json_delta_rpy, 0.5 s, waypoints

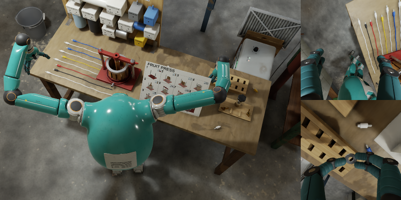R 324 -656 89, 2 -4 -100, -35 94 -4, 17, tips 0 -19 130, 12 16 130, -12 15 131. L 361 469 315, 1 0 -100, 64 -77 1, 126, tips 0 75 145, 12 -74 147, -12 -74 147. Base. Camera -621 -98 1771, 44 -5 -90, -7 -100 3

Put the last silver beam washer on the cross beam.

{"right": {"position": {"x": 87.6, "y": 104.9, "z": 48.3}, "rotation": {"roll": -0.1, "pitch": 0.0, "yaw": 2.6}, "grip": 0.02, "thumb": {"thumb_x": 0.0, "thumb_y": 3.9, "thumb_z": -1.9}, "index": {"index_x": 0.0, "index_y": -2.8, "index_z": -1.0}, "middle": {"middle_x": 0.0, "middle_y": -2.2, "middle_z": -0.9}}, "left": {"position": {"x": -0.1, "y": 0.0, "z": 0.3}}, "base": {"forward": 0.0, "left": -0.1, "turn_left": 0.0}}
